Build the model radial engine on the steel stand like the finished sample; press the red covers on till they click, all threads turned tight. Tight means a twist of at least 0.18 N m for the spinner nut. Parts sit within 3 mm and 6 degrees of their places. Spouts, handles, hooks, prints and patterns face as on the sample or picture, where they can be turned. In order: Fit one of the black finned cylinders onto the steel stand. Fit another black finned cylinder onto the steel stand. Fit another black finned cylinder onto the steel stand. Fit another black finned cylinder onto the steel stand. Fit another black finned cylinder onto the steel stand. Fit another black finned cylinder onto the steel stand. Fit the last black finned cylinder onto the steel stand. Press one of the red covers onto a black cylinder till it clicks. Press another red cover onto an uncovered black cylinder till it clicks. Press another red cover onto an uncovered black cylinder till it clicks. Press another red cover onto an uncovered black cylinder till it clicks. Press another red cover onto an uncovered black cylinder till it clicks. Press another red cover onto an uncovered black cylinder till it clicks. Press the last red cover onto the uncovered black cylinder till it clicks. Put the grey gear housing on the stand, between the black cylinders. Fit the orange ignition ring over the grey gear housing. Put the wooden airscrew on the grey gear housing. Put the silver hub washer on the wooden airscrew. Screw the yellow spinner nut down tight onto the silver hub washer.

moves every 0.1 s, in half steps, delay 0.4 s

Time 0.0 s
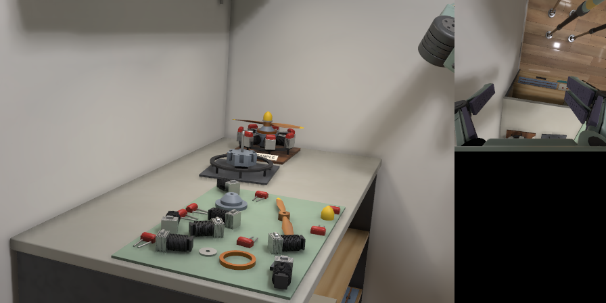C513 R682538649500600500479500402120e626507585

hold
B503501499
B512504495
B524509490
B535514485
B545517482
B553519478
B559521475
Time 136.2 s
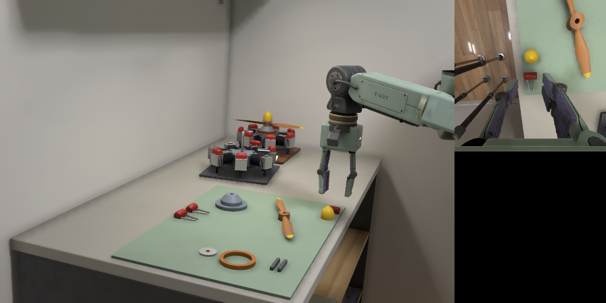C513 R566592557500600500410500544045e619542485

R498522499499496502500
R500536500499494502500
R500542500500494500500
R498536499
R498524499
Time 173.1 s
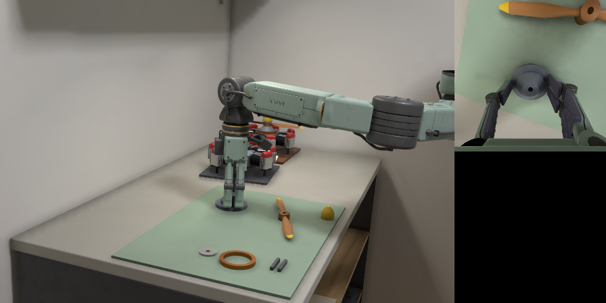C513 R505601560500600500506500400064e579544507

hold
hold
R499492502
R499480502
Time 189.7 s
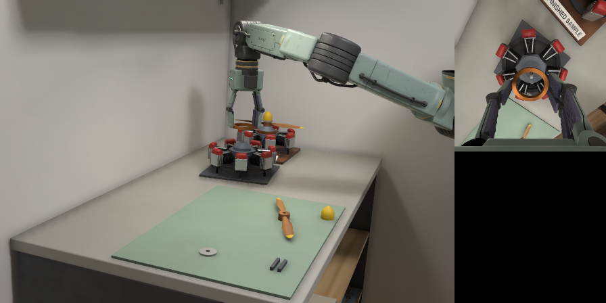C513 R513572637500600499595500531065e557520559

R501520498
R501518498
R498514499
R498510499
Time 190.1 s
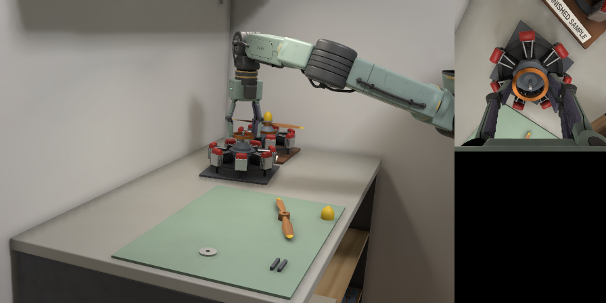C513 R513579638500600500595500531065e556523559

R500504500
hold
hold
R500504500
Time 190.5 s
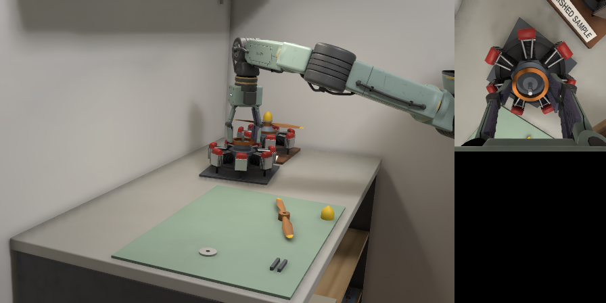C513 R513583638500600500595500531065e555524558

R502508501
R502510501
R500510500
R500510500
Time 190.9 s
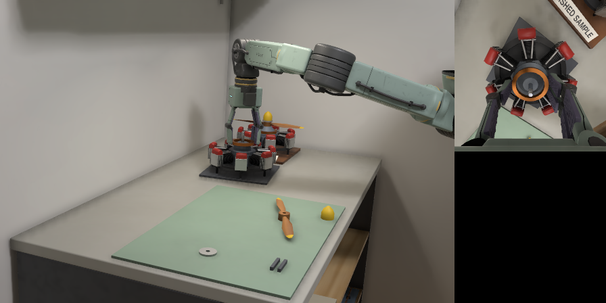C513 R513583638500600500595500531065e555525558

R500508500
R500508500
R500510500
R500508500
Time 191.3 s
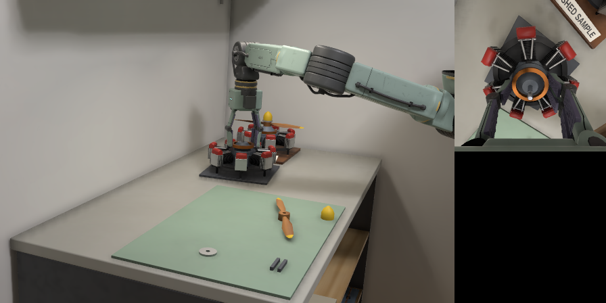C513 R513585638500600500595500531065e555525558

hold
hold
R500500500500500500513
hold
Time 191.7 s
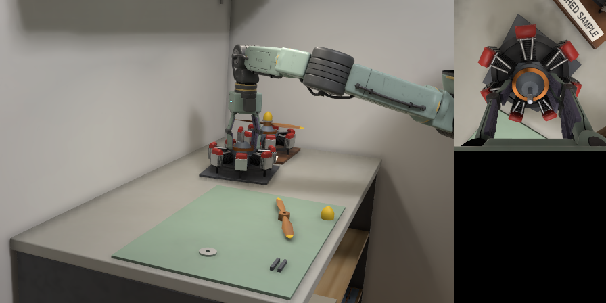C513 R513587638500600500595500531065e555526558

hold
hold
hold
hold
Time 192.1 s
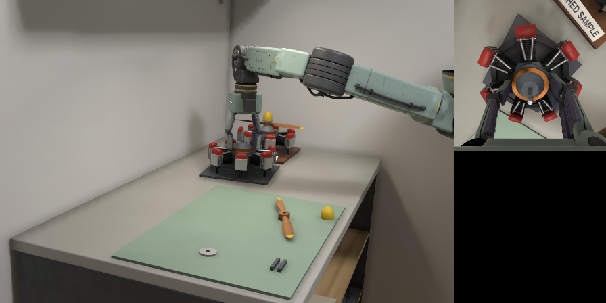C513 R513588638500600500595500531069e555526558

R500492500
R500478500
R502464492
R506454476500502500500
R512460447500504500500
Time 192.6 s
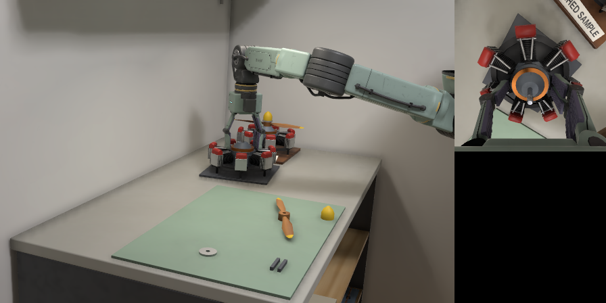C513 R513587638500600500595500531078e555526558

R519478415500508500500
R522496392500510500500
R525506382500512500500
R528512381499512497500
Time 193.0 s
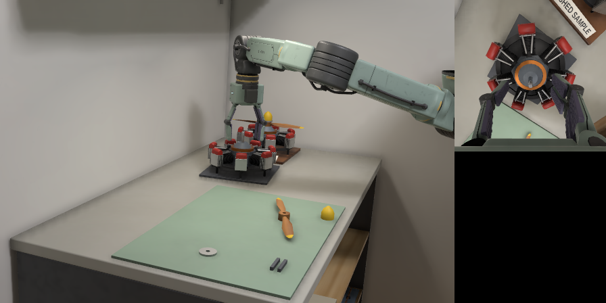C513 R514579635500600500595500530078e556523556

R527516379499512497500
R526518376499512497500
R527518374498512499500
R530518373498512499500
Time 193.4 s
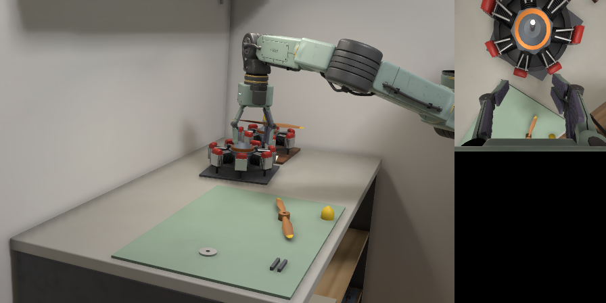C513 R519579611499600500597501523078e563521536

R529518375501512498500
R528518377501512498500
R528520377498512499500
R527520383498510499500
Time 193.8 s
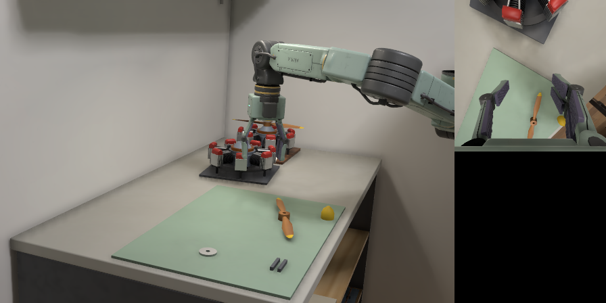C513 R525582585499600500599501514078e577523515

R523520390498510499500
R517518416498508499500
R512518443498504499500
R507516470498502499500
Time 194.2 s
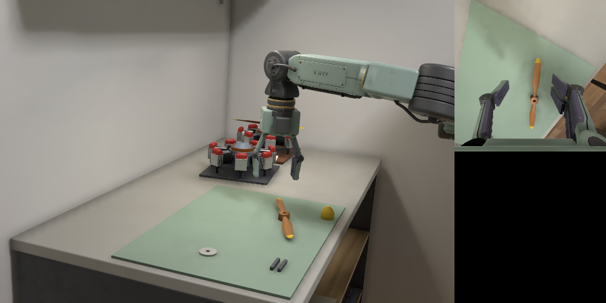C513 R531586558499600500600501505078e595528498

R504514488
R501510498
R499506502500500500500
hold
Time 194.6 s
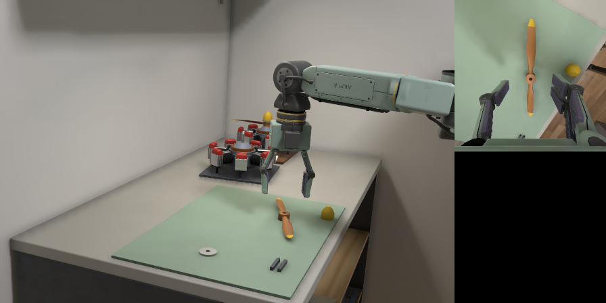C513 R535590542500600500600500501078e608532490

R500502500
hold
hold
hold
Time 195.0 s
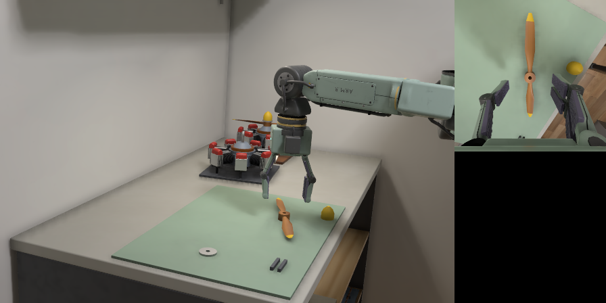C513 R535592542500600500600500500078e609533490

R500508500500500500463
R498520499
R498530499
R500534500
R500530500
R500524500
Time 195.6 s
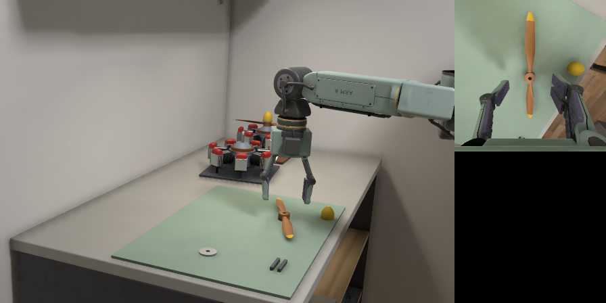C513 R535594542500600500600500500076e609534490

R500514500
hold
hold
hold
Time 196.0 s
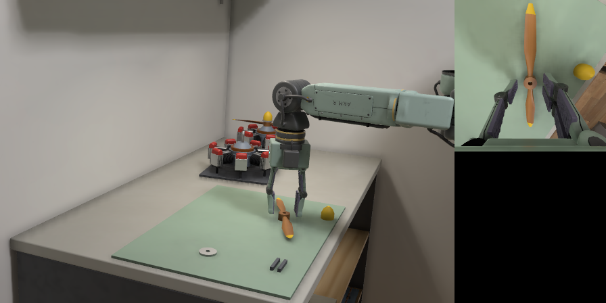C513 R535600541500600500600500500043e608537489

R500500500500500500471
hold
hold
hold
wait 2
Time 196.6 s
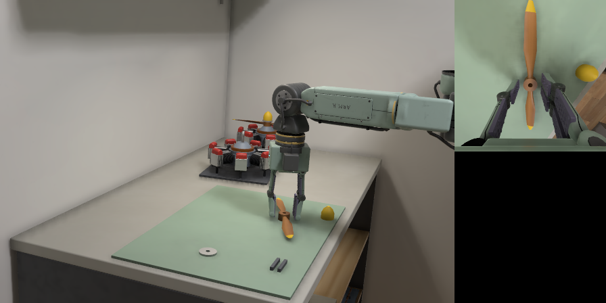C513 R535601542500600500600500500041e608538489

hold
hold
hold
hold
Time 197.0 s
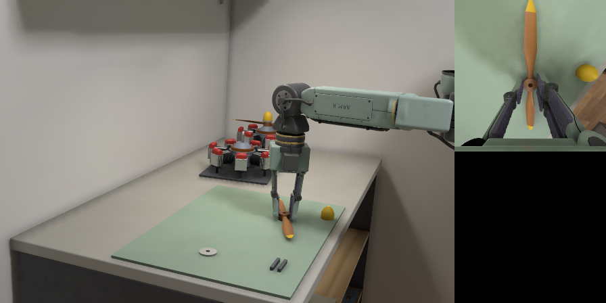C513 R535601542500600500600500500025e608538489

R499492502
R499478502
R497462519
R489448546500504500500
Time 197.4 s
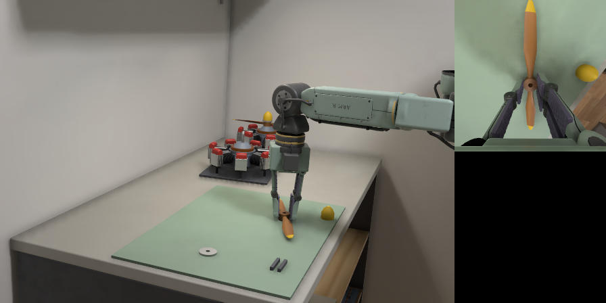C513 R535601542500600500600500500024e608538489

R482444574500506500500
R479448593500508500500
R478456603500508500500
R475460613500510500500
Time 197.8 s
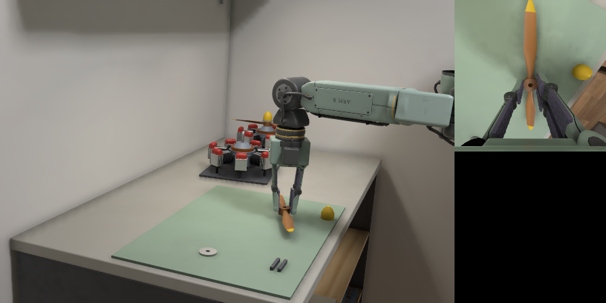C513 R534597543500600500600500500024e607535490

R472464619500510500500
R474466619502510501500
R475466618502510501500
R474466619502510501500
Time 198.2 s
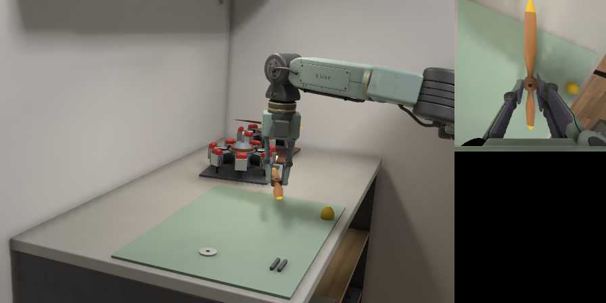C513 R530586561500600500600500495024e594529498

R471466620502510501500
R472466619500510500500
R475468613500510500500
R477472610501508503500
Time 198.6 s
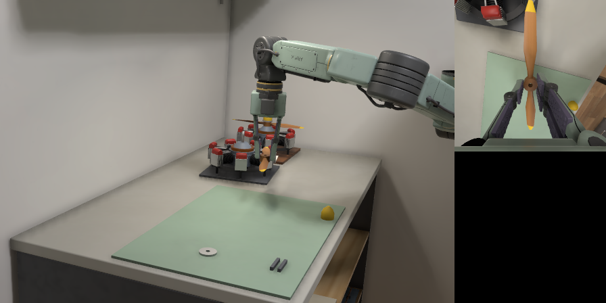C513 R524578587500600500599500487024e577524514

R478476599501508503500
R480480591502508501500
R483488577502506501500
R486498558501504503500
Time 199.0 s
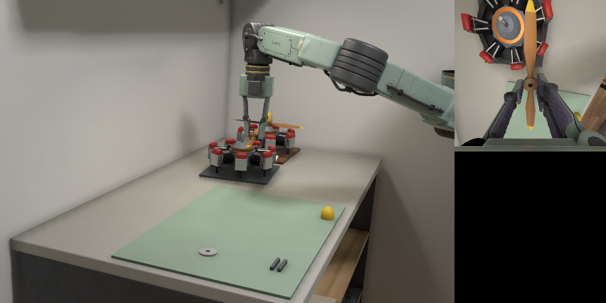C513 R518571612501600499598499480024e564520536

R489506539501504503500
R493512521
R498516508
R499514502
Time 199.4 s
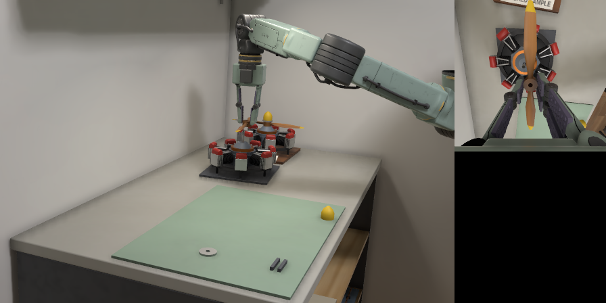C513 R514567632501600500597499475024e558519555

R500508500
hold
hold
hold
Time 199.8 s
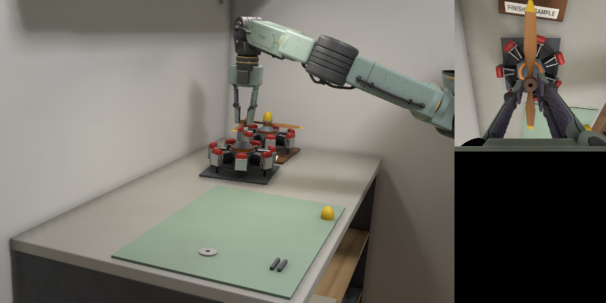C513 R513569638500600500596500473024e556521560

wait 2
R499504497
R499508497501500498500
R501510498
R500510500
R500510500
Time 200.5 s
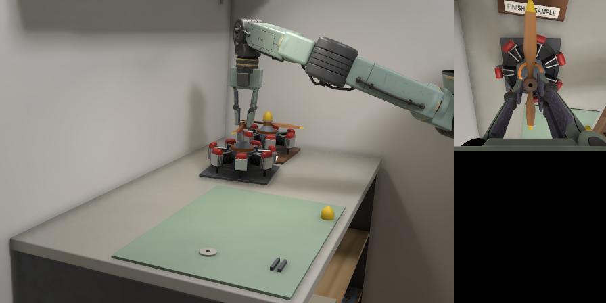C513 R513570638500600500596500473024e556521560

R500510500
R503510499
R504512497
R504512497
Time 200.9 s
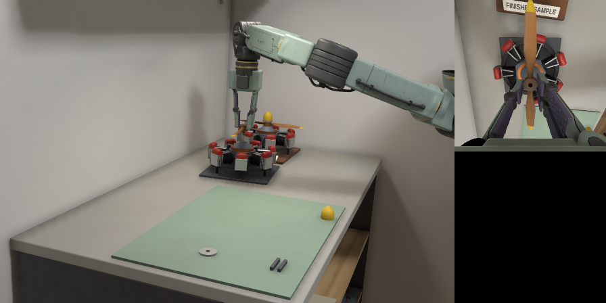C513 R513572638500600501596500473024e556522559

R503510499
R500508500
R497504501
R495504502
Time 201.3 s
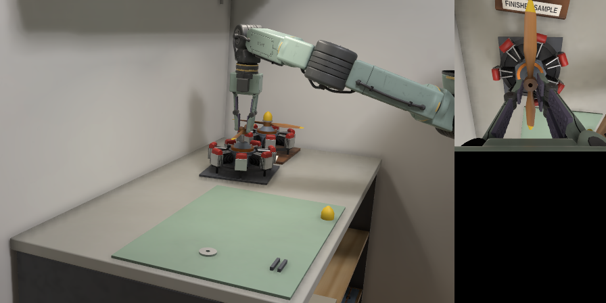C513 R513574638500600501596500473024e556523558

hold
R499500502
R503500504
R502500501
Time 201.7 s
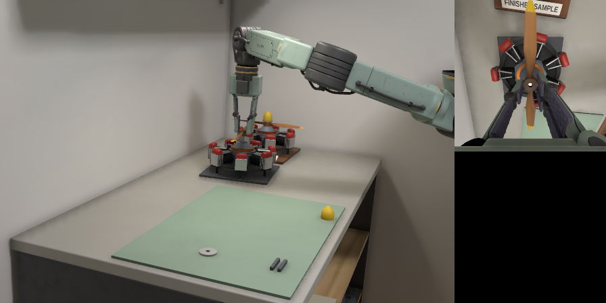C513 R513575638500600501596500473024e555524559

R499498497
R498498495
hold
R499502497
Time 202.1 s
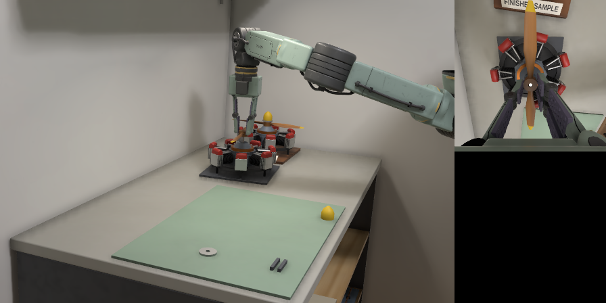C513 R513576638501600500596500473024e555524559

R500502500
hold
hold
R500500500
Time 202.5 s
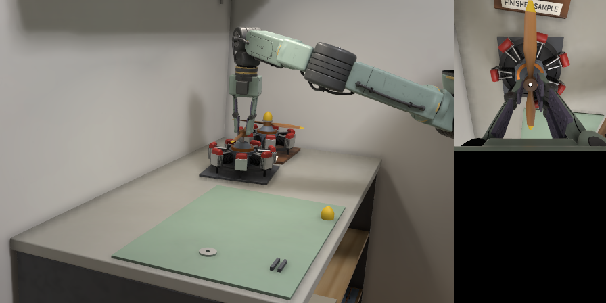C513 R513575638501600501596500473024e555524558

hold
R500502500
R500508500
R500516500
R500520500
R500518500
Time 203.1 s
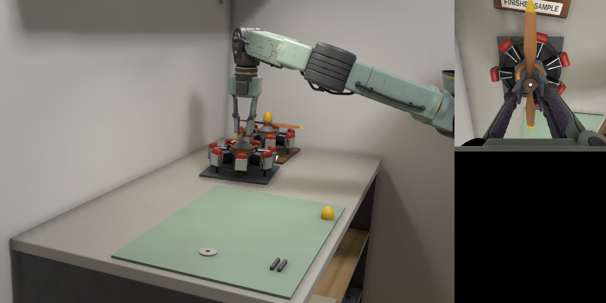C513 R513576638501600501596500473024e555524558

R500512500
R500506500
hold
hold
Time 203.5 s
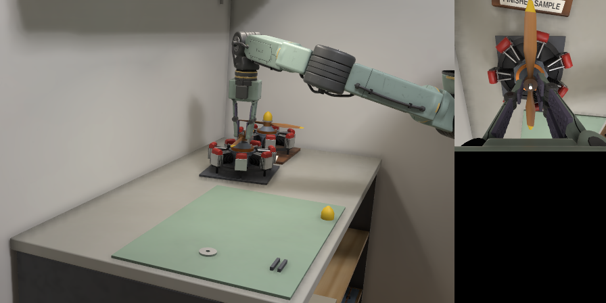C513 R513579638501600501596500473024e555525558

R500500500500500500524
hold
hold
hold
hold
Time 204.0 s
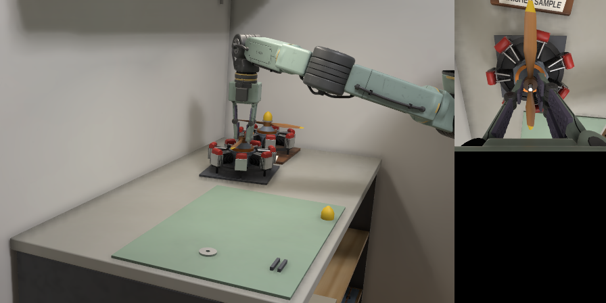C513 R513580638500600501596500473024e555526558

hold
R500492500
R500478500
R498466487
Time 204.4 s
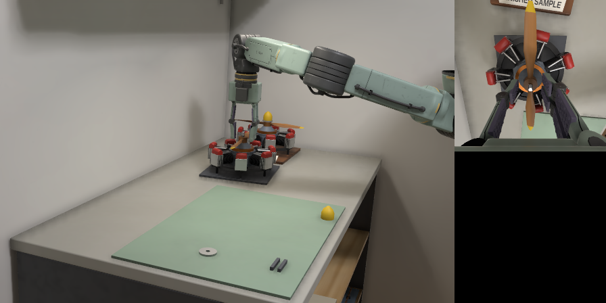C513 R513580638500600501596500473048e555526558

R496466464
R491474435
R488488406
R485502386
